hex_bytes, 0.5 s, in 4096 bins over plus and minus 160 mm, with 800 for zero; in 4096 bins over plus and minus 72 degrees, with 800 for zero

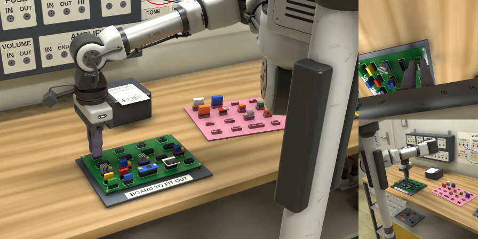R -174 587 964, 0 100 1, -48 -1 88, 11. Base. Camera 628, 1 47 88, 100 -2 0

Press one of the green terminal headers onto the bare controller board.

7FF8007F37FF804800C44800800800
